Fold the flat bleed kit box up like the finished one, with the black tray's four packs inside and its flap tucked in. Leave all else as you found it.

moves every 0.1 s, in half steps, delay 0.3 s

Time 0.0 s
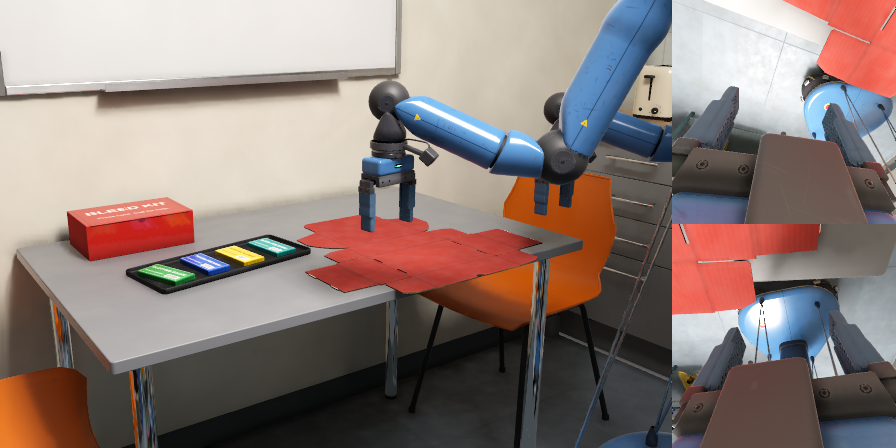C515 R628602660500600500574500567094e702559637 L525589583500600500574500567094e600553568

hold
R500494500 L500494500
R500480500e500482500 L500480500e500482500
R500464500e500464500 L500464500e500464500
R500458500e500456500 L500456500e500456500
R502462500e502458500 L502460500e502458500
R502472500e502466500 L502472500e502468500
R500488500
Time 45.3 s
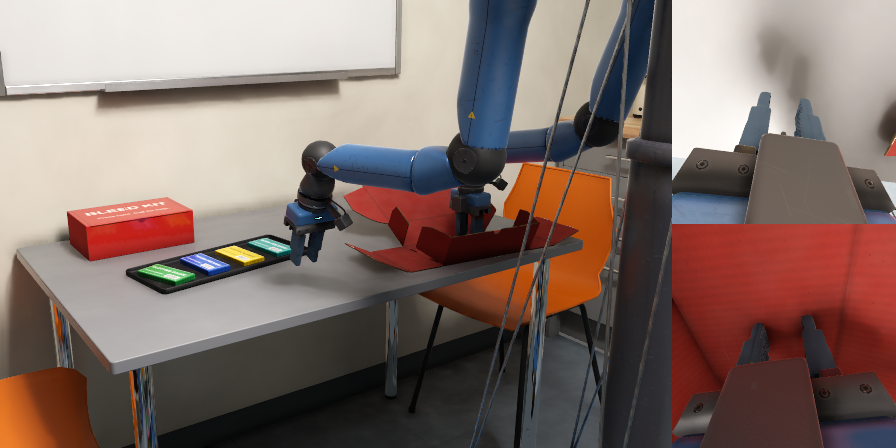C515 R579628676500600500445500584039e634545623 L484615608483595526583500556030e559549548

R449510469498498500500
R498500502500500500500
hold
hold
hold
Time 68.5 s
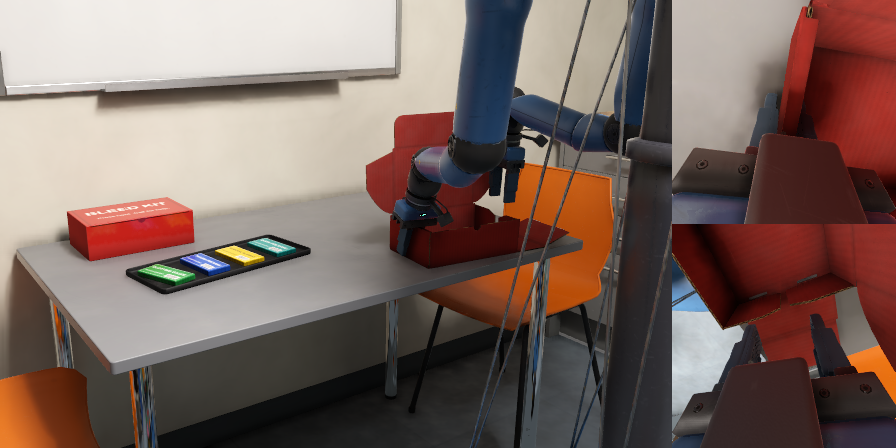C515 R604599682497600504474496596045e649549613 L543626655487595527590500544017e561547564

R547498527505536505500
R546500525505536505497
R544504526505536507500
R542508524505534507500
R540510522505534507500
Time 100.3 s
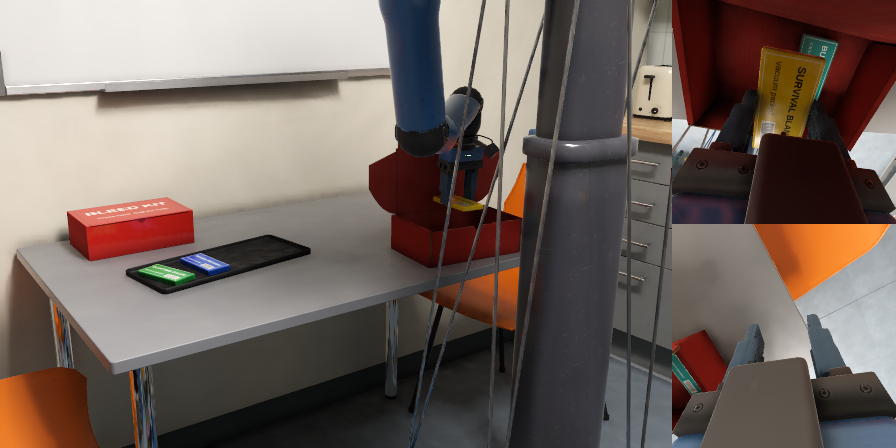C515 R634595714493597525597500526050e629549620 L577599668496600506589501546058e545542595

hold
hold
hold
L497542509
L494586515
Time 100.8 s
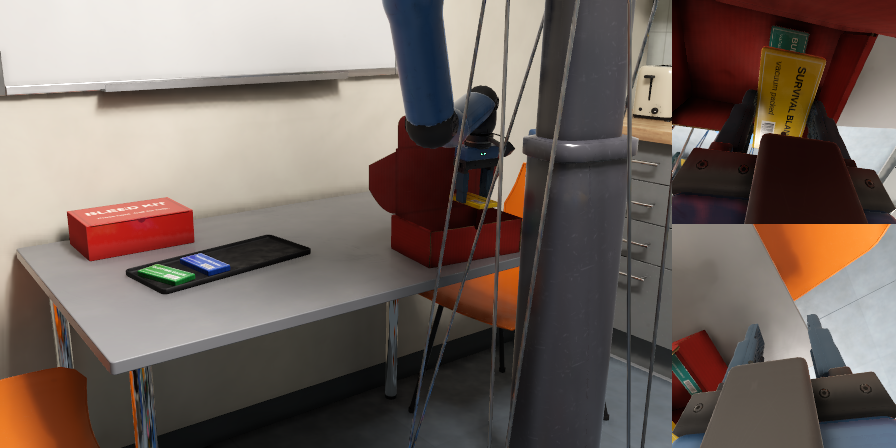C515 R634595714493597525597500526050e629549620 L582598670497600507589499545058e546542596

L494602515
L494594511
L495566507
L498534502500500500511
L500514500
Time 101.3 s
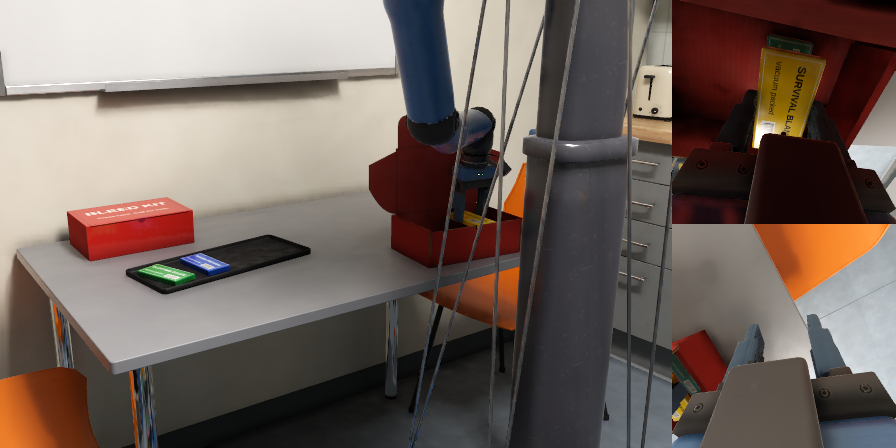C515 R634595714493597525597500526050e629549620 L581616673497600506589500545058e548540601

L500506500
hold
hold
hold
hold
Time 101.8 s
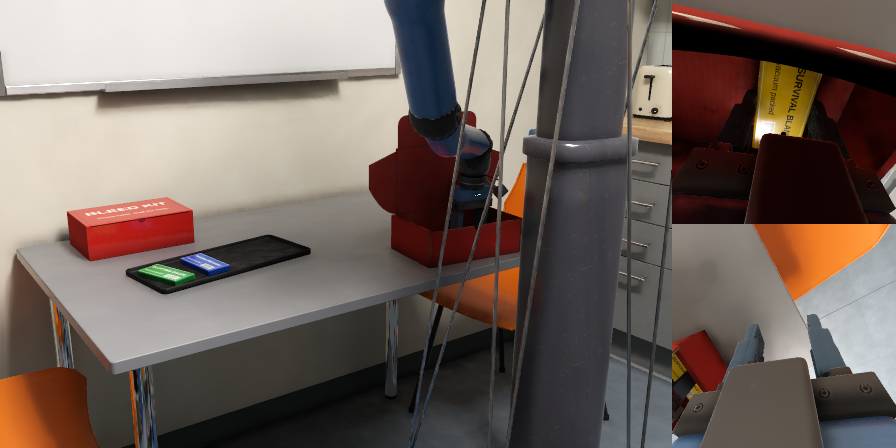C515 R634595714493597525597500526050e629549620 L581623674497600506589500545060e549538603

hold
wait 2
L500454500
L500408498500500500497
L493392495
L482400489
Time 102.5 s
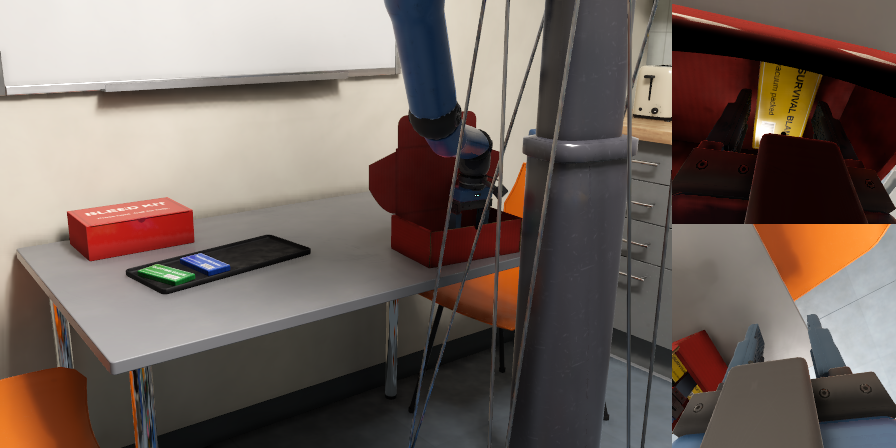C515 R634595714493597525597500526050e629549620 L581622674497600506589500545069e548539601

L451430473500498500500
L423462459500496500500
L405486450498494500500
L403498446498494502500
L403502446500494502500
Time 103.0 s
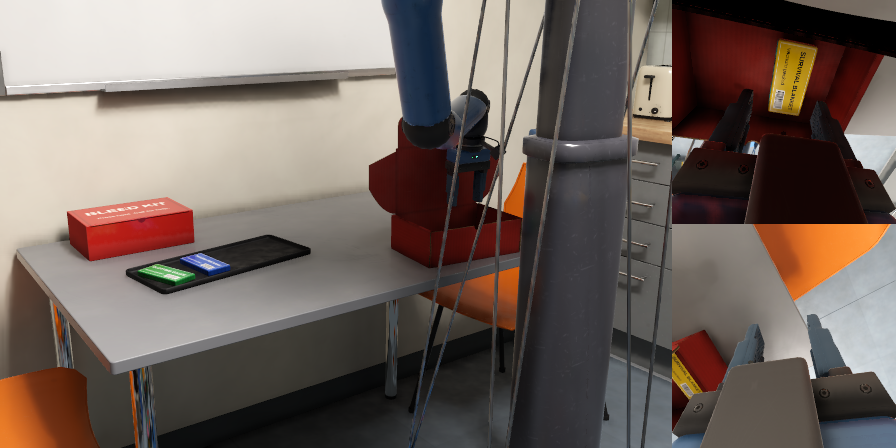C515 R634595714493597525597500526050e629549620 L574598670498600507589499546066e541544591

L403500448500494500500
L403500448498494500500
L403502450498494502500
L400502455500494502500
L399500459500494502500
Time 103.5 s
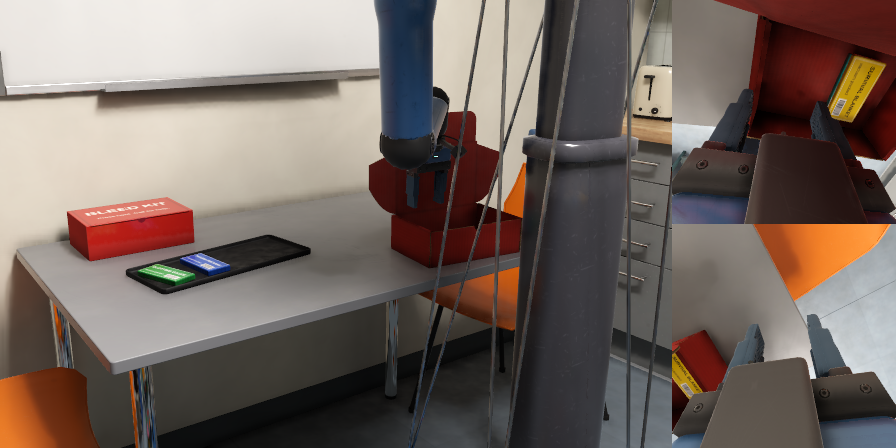C515 R634595714493597525597500526050e629549620 L547597655498600506586499551066e531549573

L398500465500494502500
L396502469500494502500
L393502476498494500500
L392500482498494500500
L391500488500494502500
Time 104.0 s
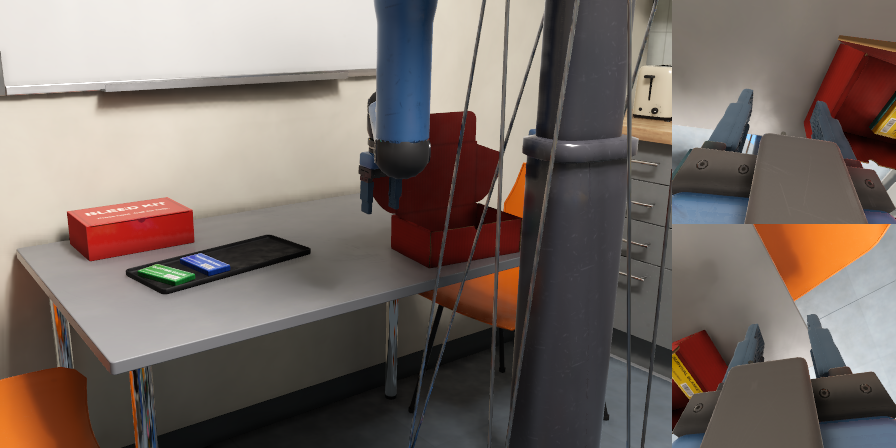C515 R634595714493597525597500526050e629549620 L520598644497600506583499556066e530549561

L389500491500494502500
L389500491498494502500
L390500493498494502500
L390500493500494502500
L390500493500494502500
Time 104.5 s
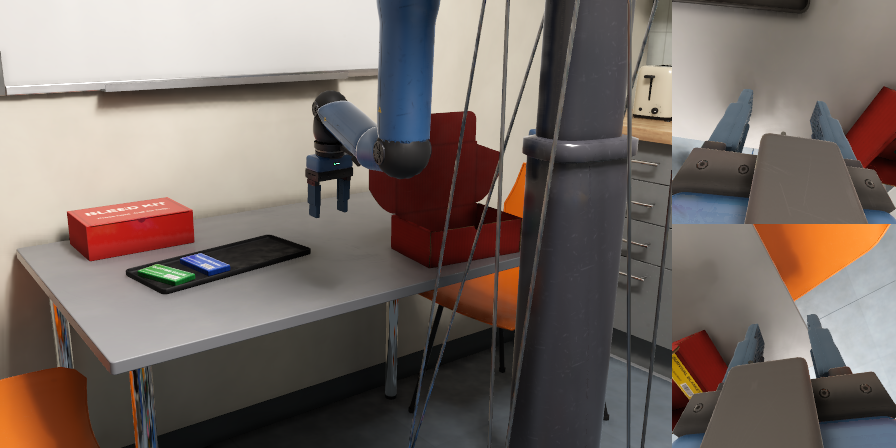C515 R634595714493597525597500526050e629549620 L491598639497600506580499560066e528549566

L390500493500494502500
L390500493500494502500
L390502493
L390504493498494502500
L392510492498494500500
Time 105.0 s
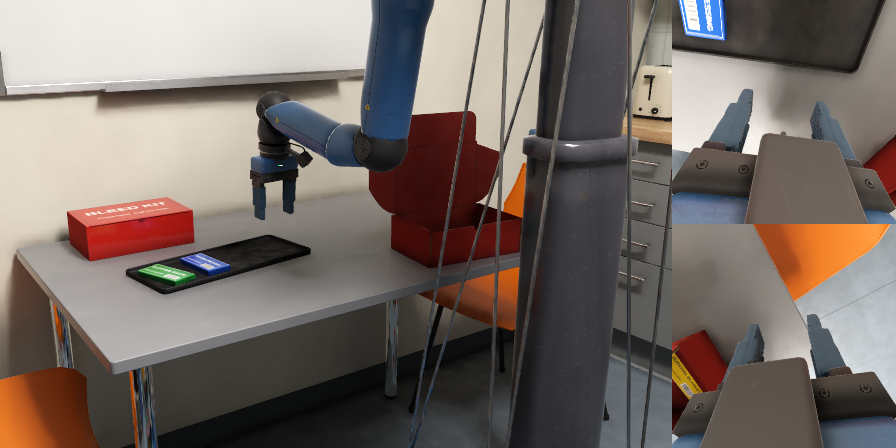C515 R634595714493597525597500526050e629549620 L461598636496600506576499565066e517548577

L396522494500494500500
L424552495
L457572496500498502500
L482550499
hold
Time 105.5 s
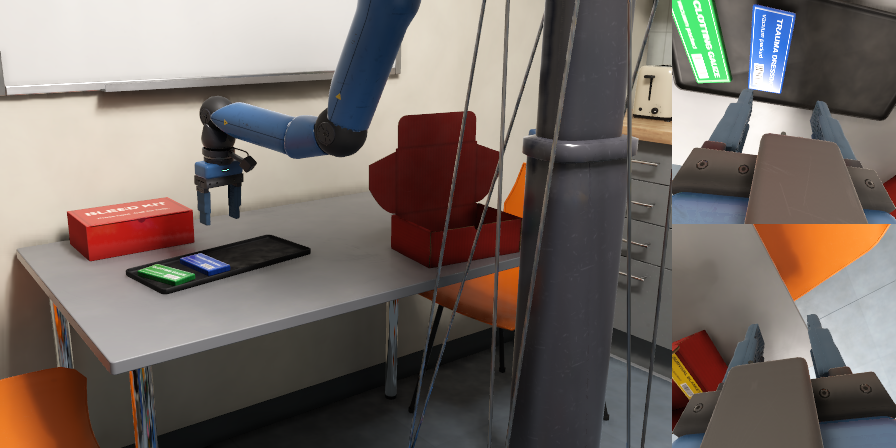C515 R634595714493597525597500526050e629549620 L432602634496600505573499568066e499541585

L502500500
L502500500
L500508502
L493542509
L488572514500502500500
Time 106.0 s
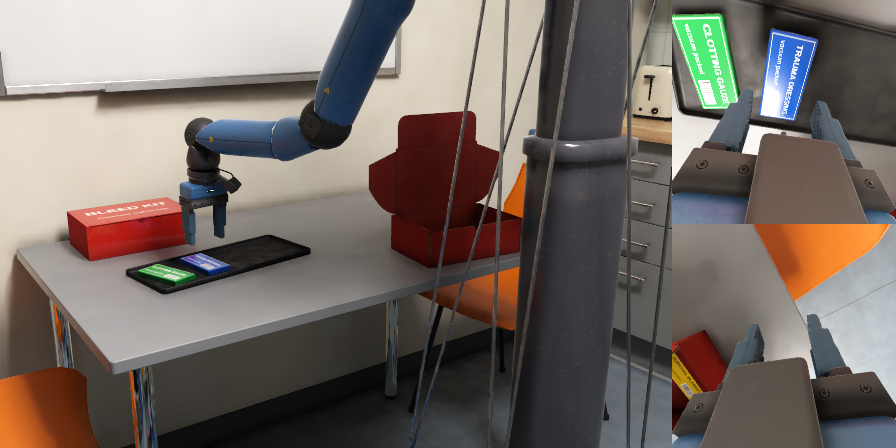C515 R634595714493597525597500526050e629549620 L429611634496600505573500569066e496540586

L492564511
L497540505
L500520500
L502508498500500500488
L502502500
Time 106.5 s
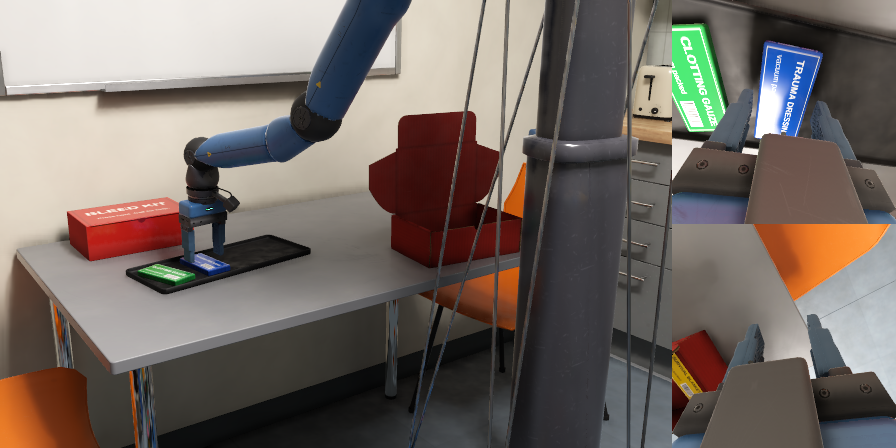C515 R634595714493597525597500526050e629549620 L427624636496600505573499568066e490536591

L500502500
hold
hold
L500502500
L500502500500500500494
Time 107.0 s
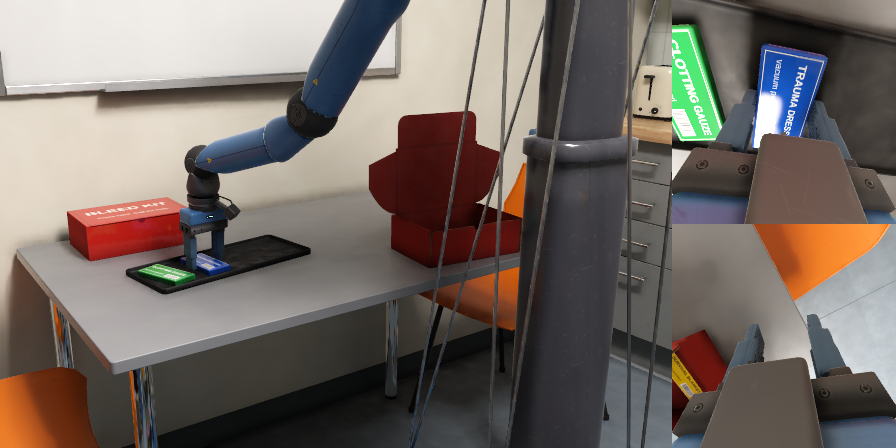C515 R634595714493597525597500526050e629549620 L427626636496600505573500568058e490536591

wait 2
L500458500
L500412500
L510392500500502500500
L526398498
L554420498500502500500
L581444498500504500500
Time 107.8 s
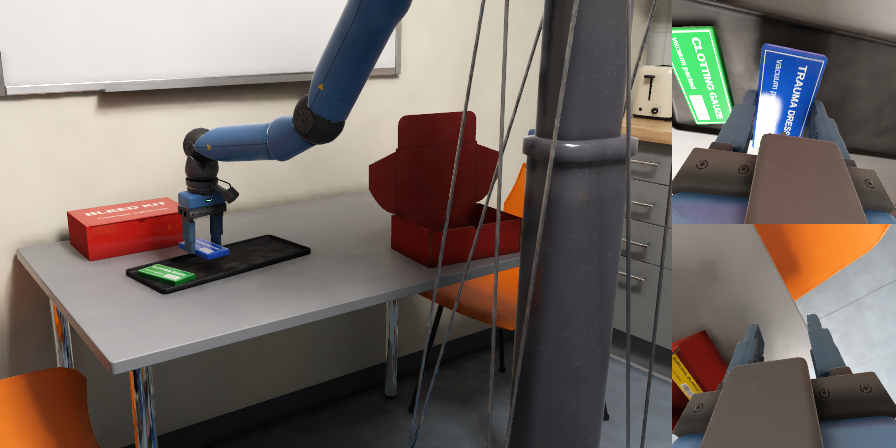C515 R634595714493597525597500526050e629549620 L428611636496600505574500568058e495539588

L597468497500506500500
L605486498500506498500
L609496497500506498500
L609498497500506498500
L607500498500506498500
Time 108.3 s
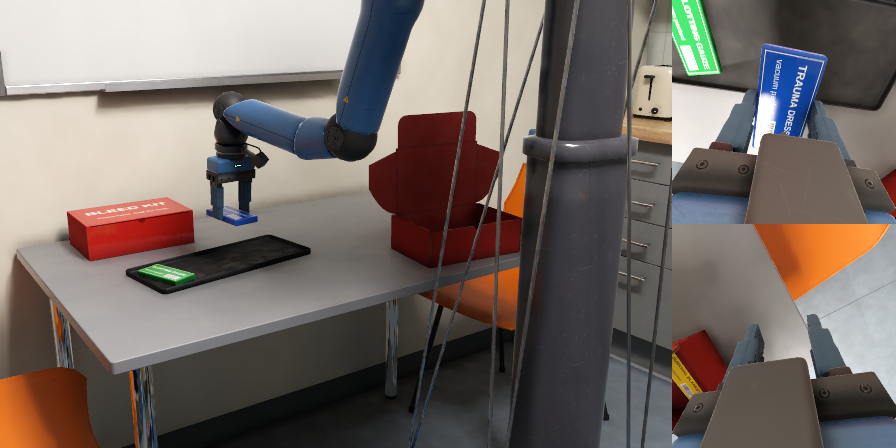C515 R634595714493597525597500526050e629549620 L449597636495600506576500565058e512546580

L607500498500508498500
L609500497500508500500
L609500497500506500500
L607500500500506498500
L606500502500506498500
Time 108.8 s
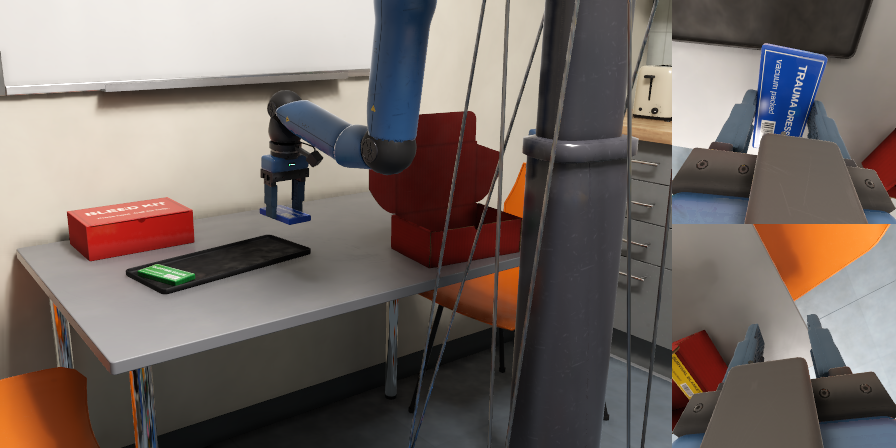C515 R634595714493597525597500526050e629549620 L478597635495600505580500560058e527549568

L604500508502506498500
L605500514502506498500
L606500520500506498500
L606500528500506498500
L602502535500506498500
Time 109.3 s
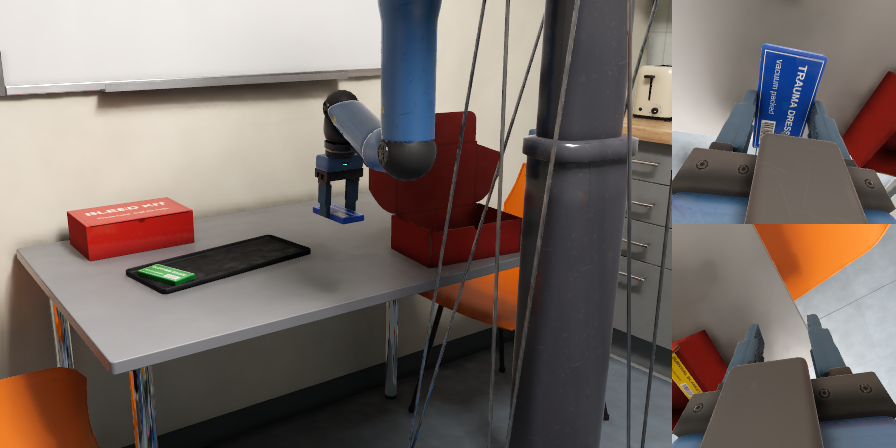C515 R634595714493597525597500526050e629549620 L507597637496600506583500555058e531549558

L599502541500506498500
L598500544502506498500
L598500546502506498500
L598500546500506498500
L598500548500506500500
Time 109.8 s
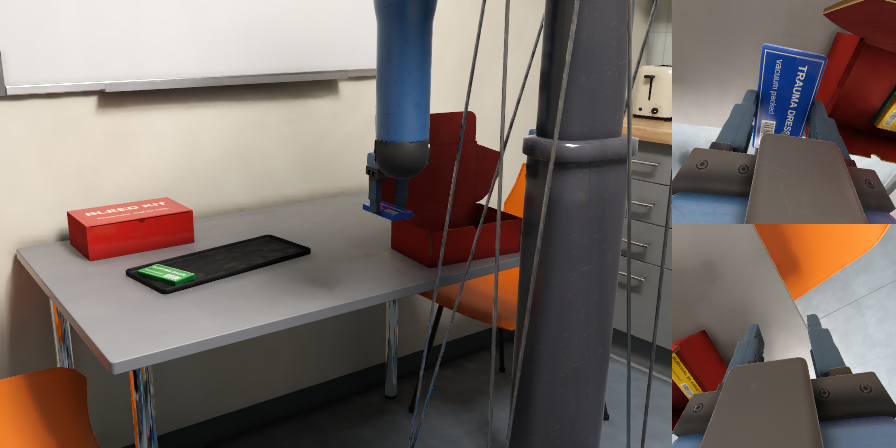C515 R634595714493597525597500526050e629549620 L535598647496600506586500551058e530549565

L598500548500506500500
L592500543502506498500
L559500527502504498500
hold
hold
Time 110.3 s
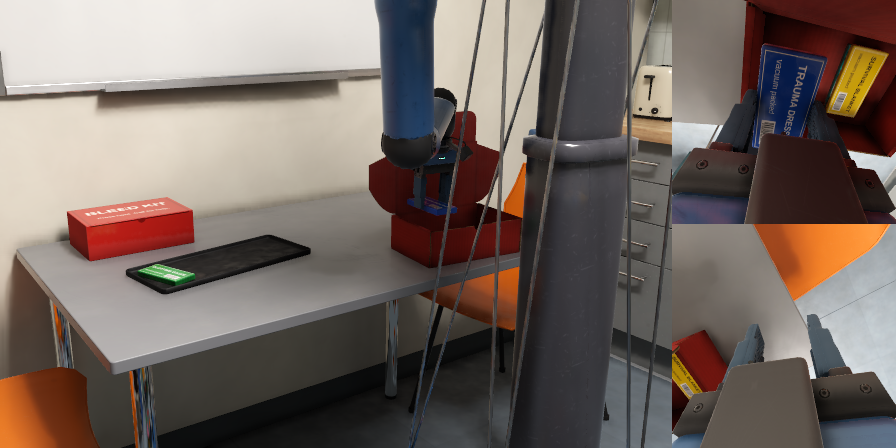C515 R634595714493597525597500526050e629549620 L561598660497600506589500546058e536548581

hold
hold
L497532507
L496564511
L494576513
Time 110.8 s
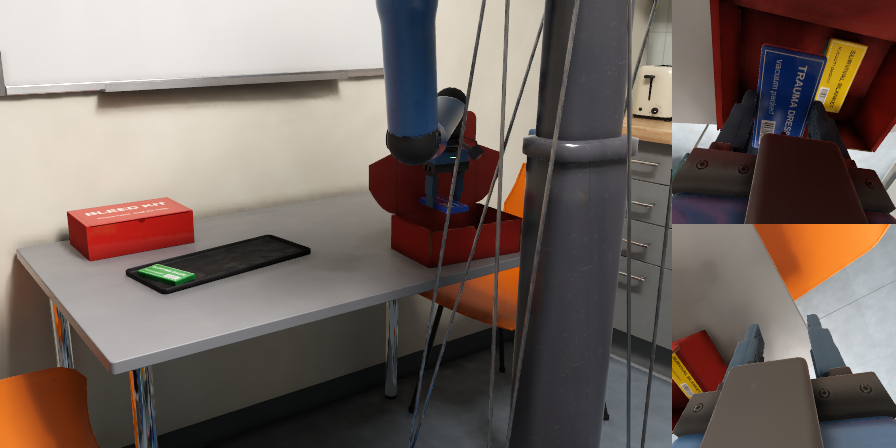C515 R634595714493597525597500526050e629549620 L563598661497600507589499545058e537547583

L494574511
L495574507
L497570505
L498552502
L500530500500500500511
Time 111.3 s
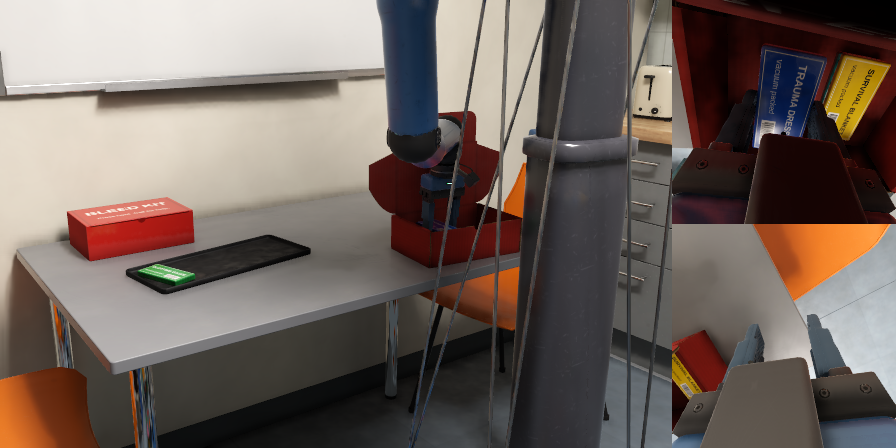C515 R634595714493597525597500526050e629549620 L562618664497600506589500545058e537546586

L500512502
L500504500
hold
hold
L500500500
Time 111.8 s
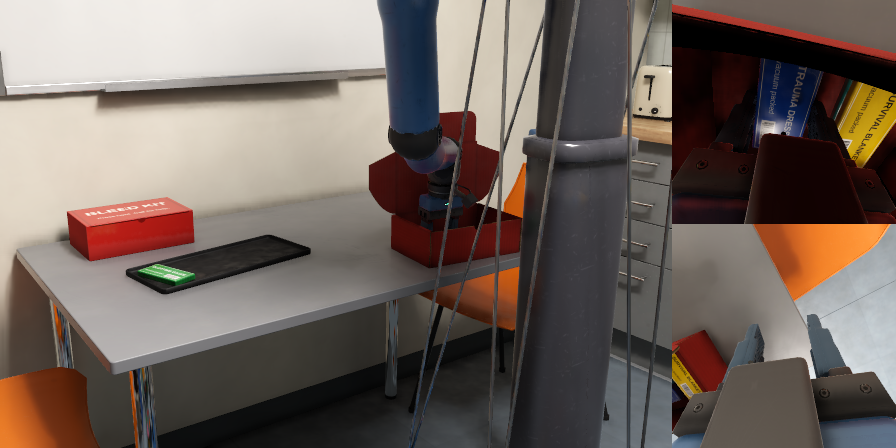C515 R634595714493597525597500526050e629549620 L562626664497600506589500545068e538546588

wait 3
L500452500
L500406500500500500497
L498392498
L491398493
L466416479
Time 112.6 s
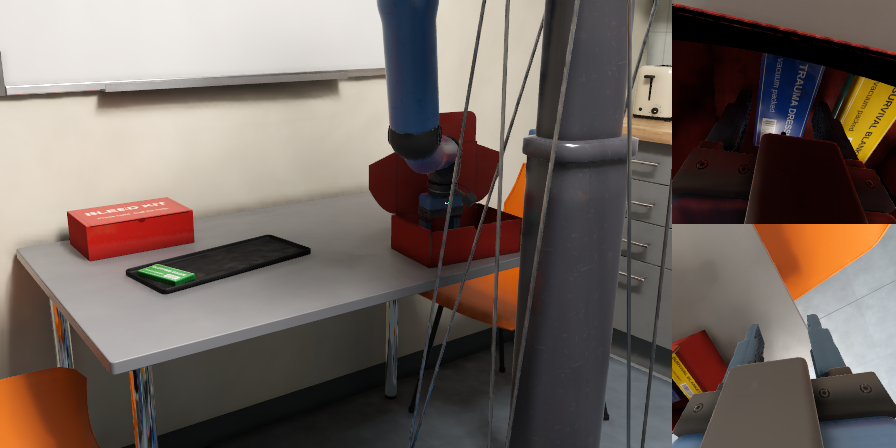C515 R634595714493597525597500526050e629549620 L562619664497600507589500545069e537546586

L438442463
L418472452
L407492448
L399500449500496502500
L398500455500494502500
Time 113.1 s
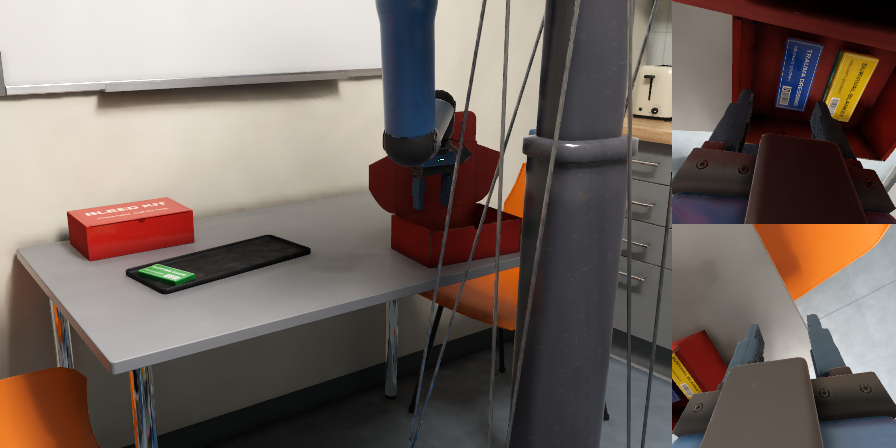C515 R634595714493597525597500526050e629549620 L552598659497600507589499545066e532548576

L397500461500492502500
L396500467503490504500
L394502470503490504500
L394502472503488504500
L393500474503488504500
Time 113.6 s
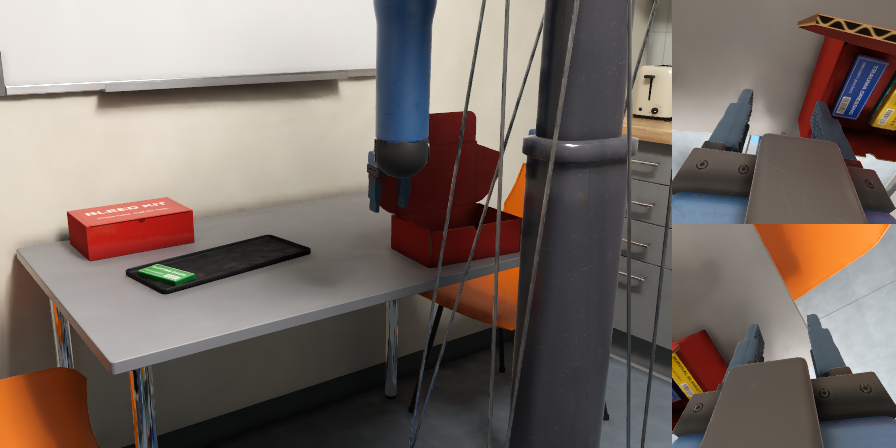C515 R634595714493597525597500526050e629549620 L525597646497600507587499549066e530549562

L393500472503488506500
L393500472503488506500
L393500474503488504500
L393500474503488504500
L391500474503488504500
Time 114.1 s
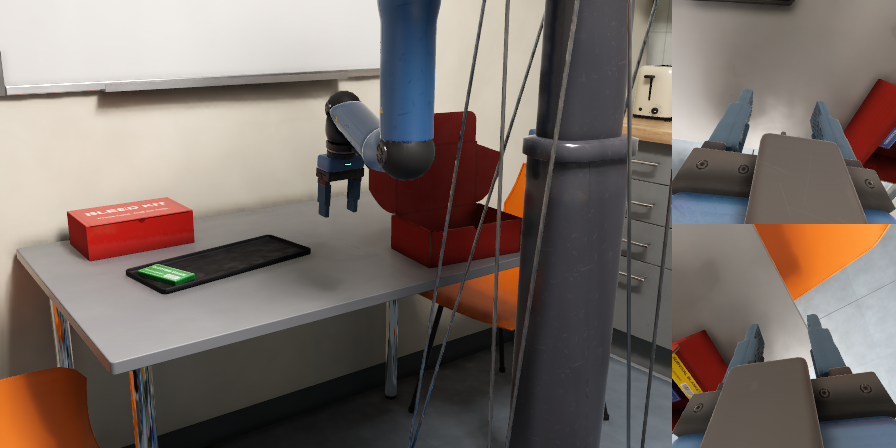C515 R634595714493597525597500526050e629549620 L496598638493599510581500559066e531549560

L391500472501488504500
L391500474501486504500
L393500474503486504500
L393500474503488506500
L393500472503488506500
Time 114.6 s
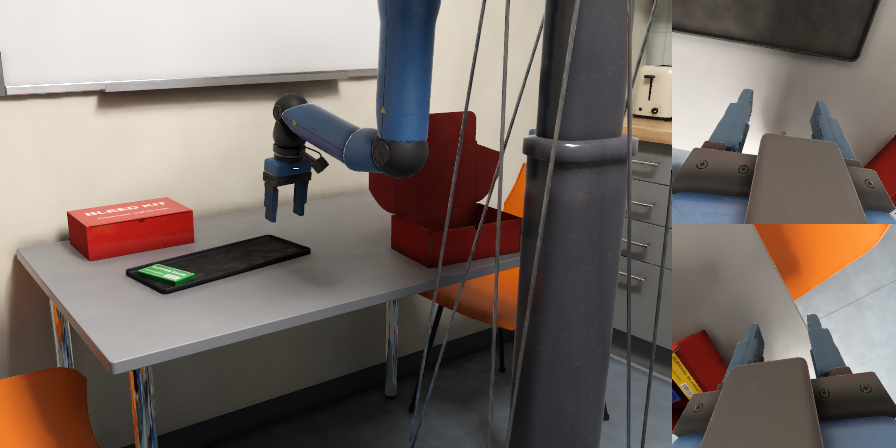C515 R634595714493597525597500526050e629549620 L467598631490599511574500567066e526549567

L391500472503488504500
L391500474503488504500
L393504474503488504500
L395510474503488504500
L399520475503488504500
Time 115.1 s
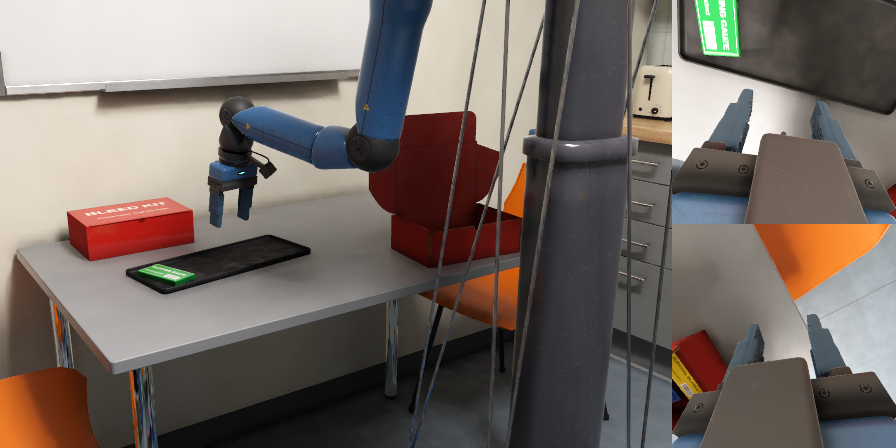C515 R634595714493597525597500526050e629549620 L438598623486598512565500576066e512547574

L424548481501490504500
L454570489500494502500
L481550495
L493516497
hold
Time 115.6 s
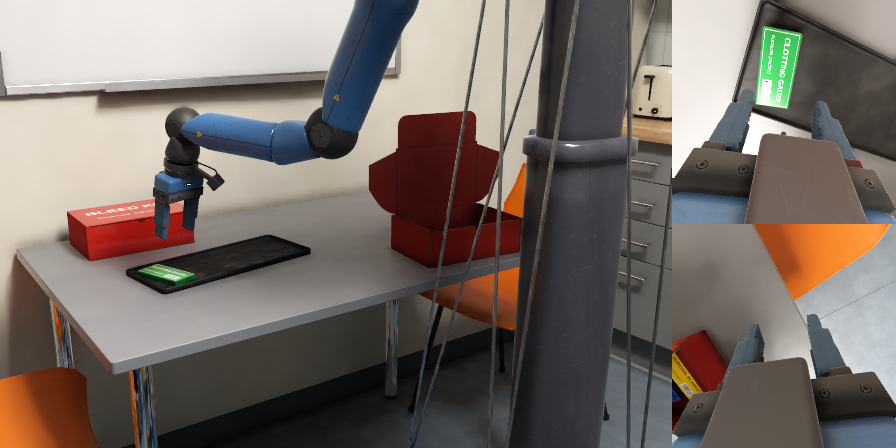C515 R634595714493597525597500526050e629549620 L413607617483598513558500582066e496542578

hold
L490540512
L479576519
L484568515
L493540505
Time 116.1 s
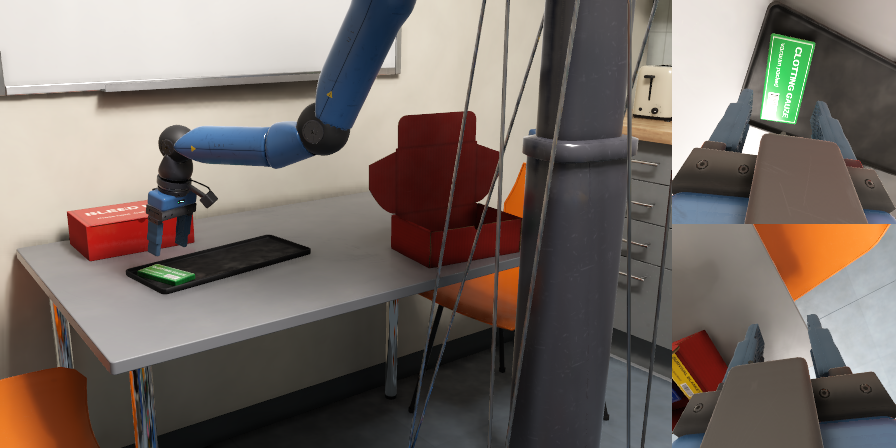C515 R634595714493597525597500526050e629549620 L411612616482597513557500582066e493540579

L498520500
L502506500500500502488
L502502500
L500504500
hold
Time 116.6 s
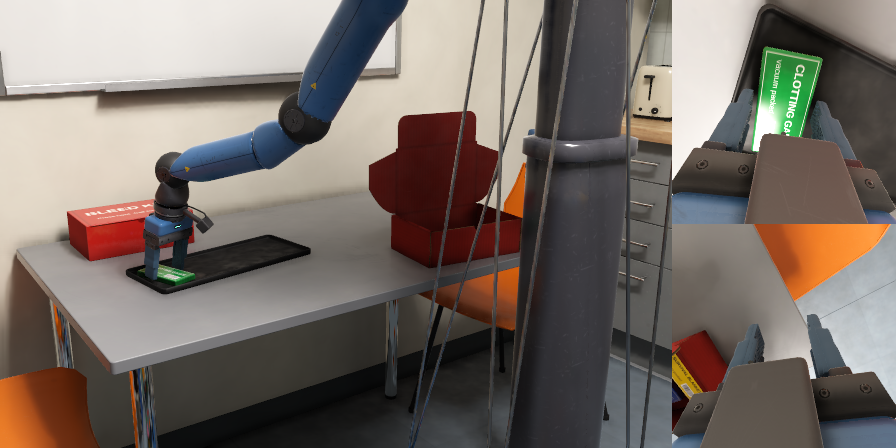C515 R634595714493597525597500526050e629549620 L409625619482598513557500582066e487537582

hold
L500502500500500500494
hold
hold
L500456500
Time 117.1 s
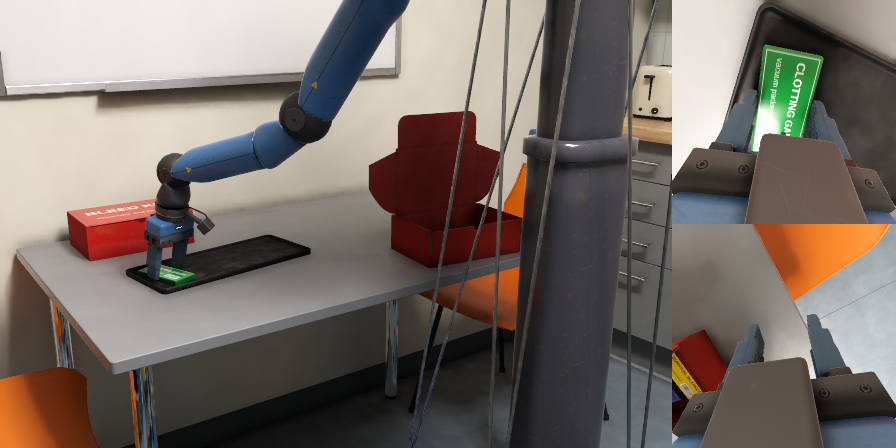C515 R634595714493597525597500526050e629549620 L409625619482597513557500582057e487537582

L502410500
L514392502500502498500
L531398505500504498500
L560420511500508500500
L588448517500510500500
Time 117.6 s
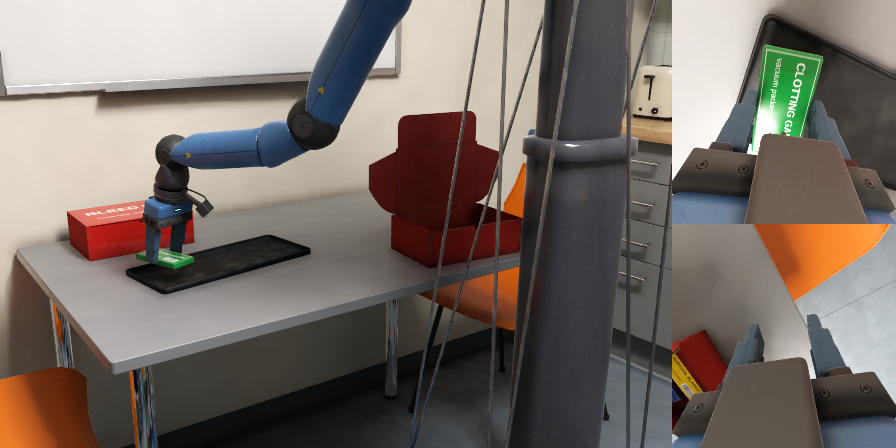C515 R634595714493597525597500526050e629549620 L410610619482597513558500582057e493540580

L602474519500512498500
L608490520500514498500
L613498521500514500500
L613500521502514500500
L610500519502514498500
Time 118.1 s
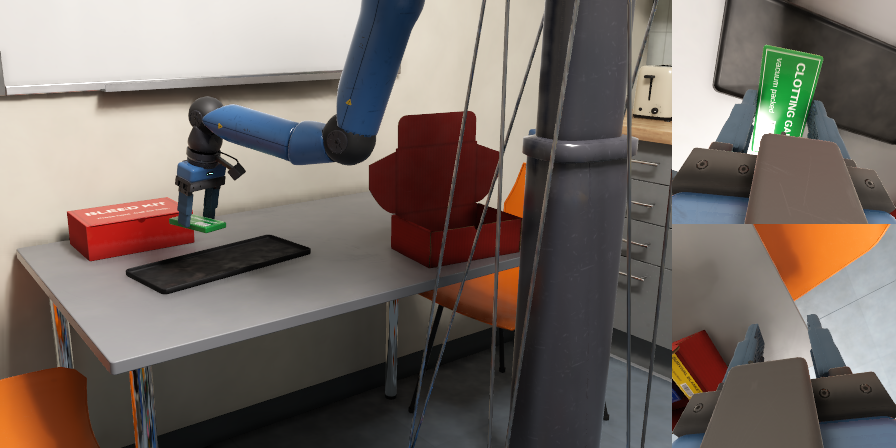C515 R634595714493597525597500526050e629549620 L433597624483597514565500576057e511547575

L610500519500514498500
L611500521500514498500
L609500522500514498500
L610500519502514500500
L610500519502514500500
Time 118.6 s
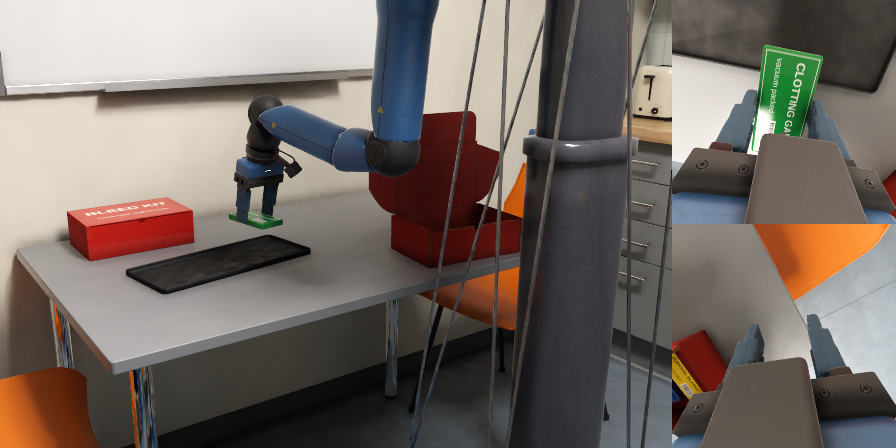C515 R634595714493597525597500526050e629549620 L463597630485597516574500567057e528549565

L611500521500514498500
L609500522500514498500
L611500521502514498500
L611500521502514498500
L609500524500512498500
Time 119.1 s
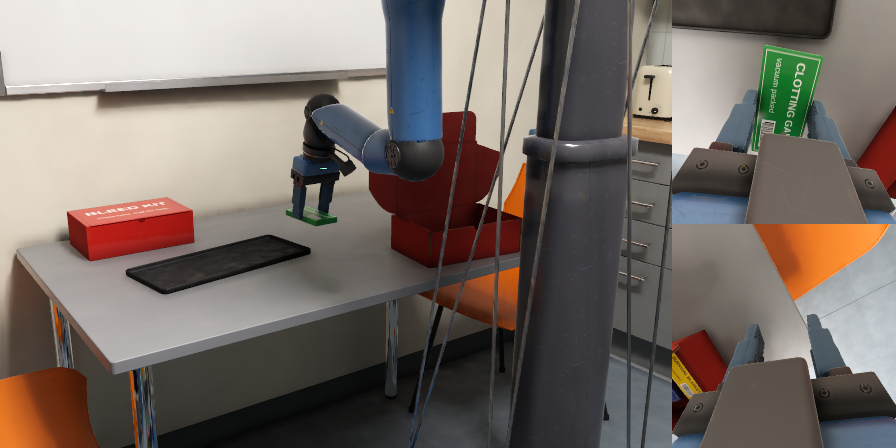C515 R634595714493597525597500526050e629549620 L493597636487597518582501557057e534549554

L609500528500510498500
L608500532500510498500
L607500536500508498500
L605500540
L604502543500504498500
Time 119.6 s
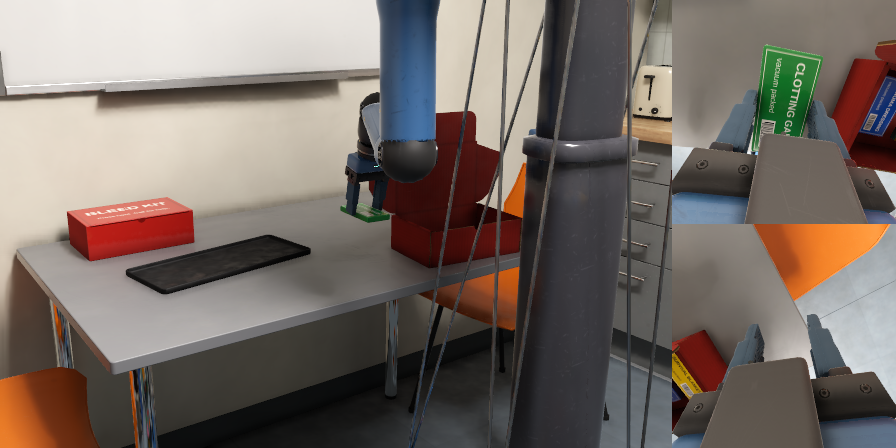C515 R634595714493597525597500526050e629549620 L522597643489597520588500547057e530549552

L602502545
L602500547
L603500549
L594500546
L559498527
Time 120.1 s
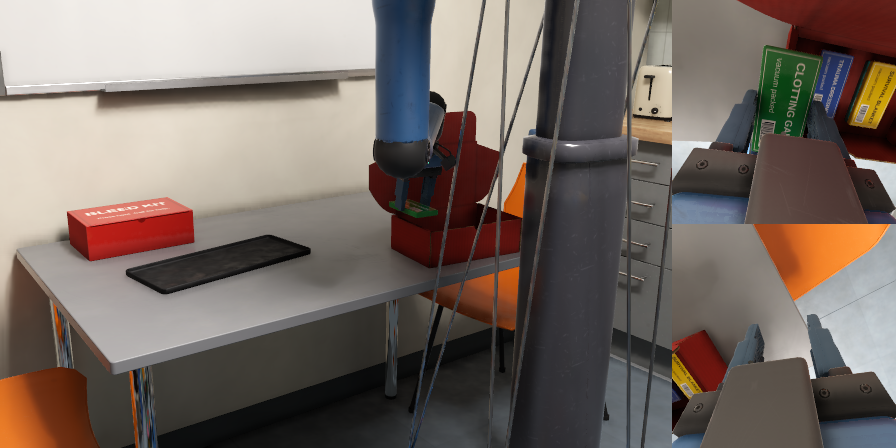C515 R634595714493597525597500526050e629549620 L550597655490597520589500545057e531549568

L520498509
hold
L498500498
hold
hold
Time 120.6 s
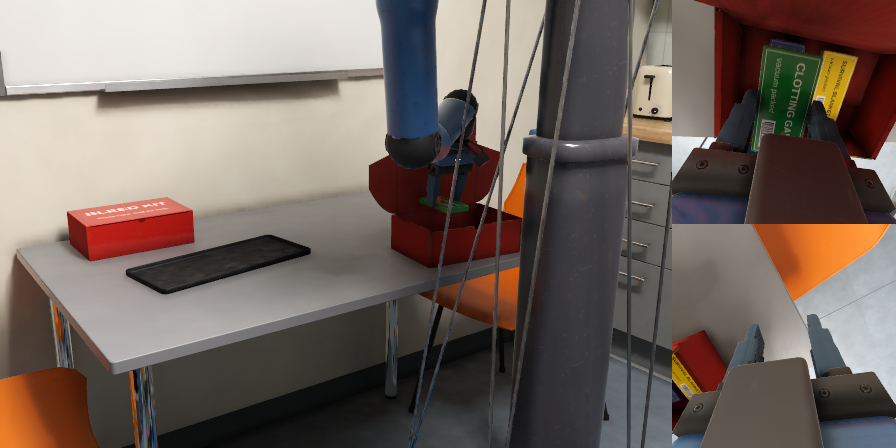C515 R634595714493597525597500526050e629549620 L563597662490598520589500545057e536548578

L497542509
L494586515
L492600515
L494594513502500500500
L495566507
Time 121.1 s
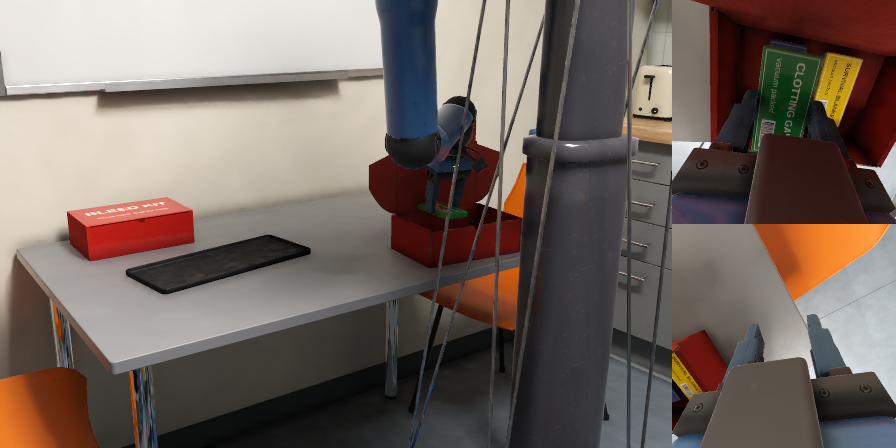C515 R634595714493597525597500526050e629549620 L562607663490598519589500545057e536548579

L498534502502500500511
L500514500
L500506500
L500504500
hold
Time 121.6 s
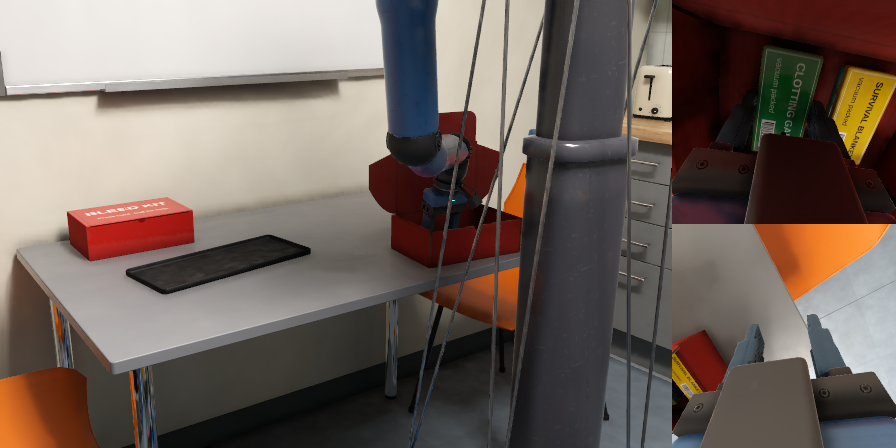C515 R634595714493597525597500526050e629549620 L561622665490597520589500545067e537547581

hold
hold
hold
L500452500
L498408498
L491394495500502500500
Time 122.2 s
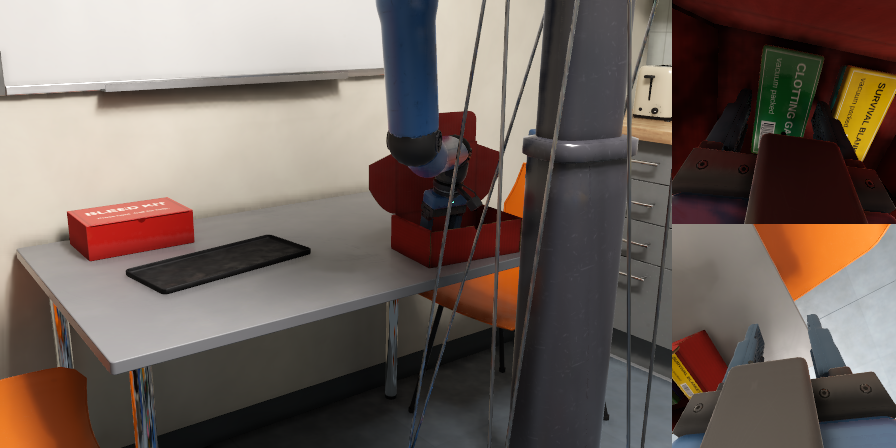C515 R634595714493597525597500526050e629549620 L561623665490597520589500545068e537547581

L478402491500504500500
L449430482500510500500
L419464472500516502500
L402484467500518502500
L398492465502518502500
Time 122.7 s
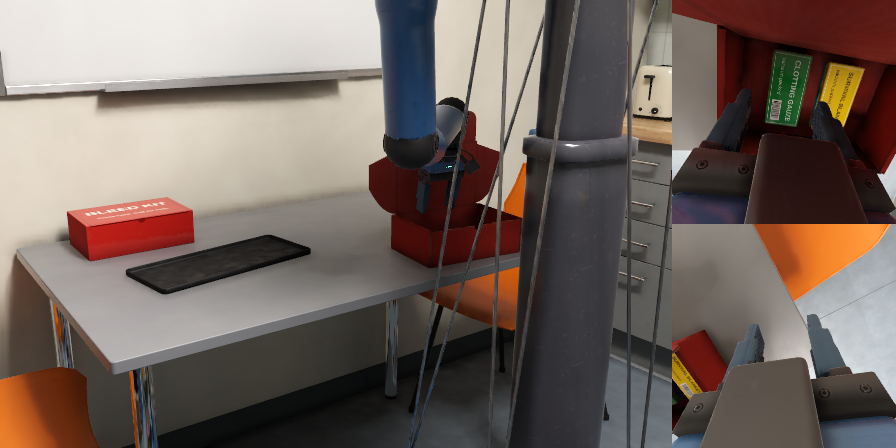C515 R634595714493597525597500526050e629549620 L556599663491597521591499541068e534549575

L399494465502518502500
L399494465502520502500
L399496465502520502500
L408496468502518502500
L444496480
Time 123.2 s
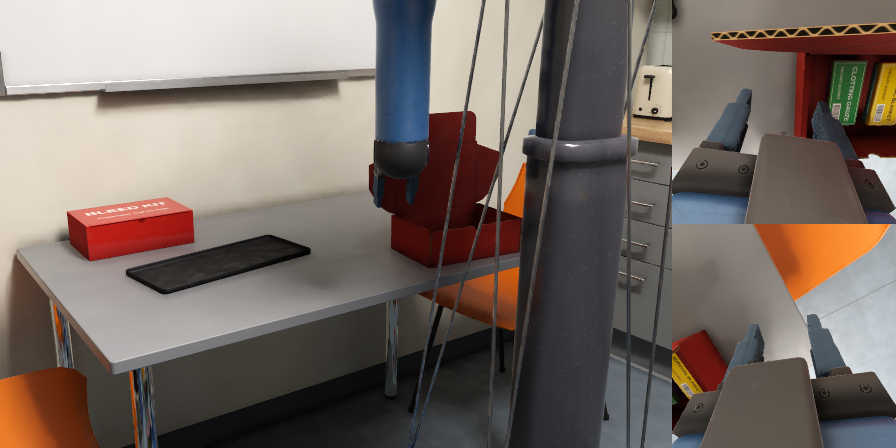C515 R634595714493597525597500526050e629549620 L528596653495597524597499524068e529549560

L481500493500502502500
hold
hold
hold
hold
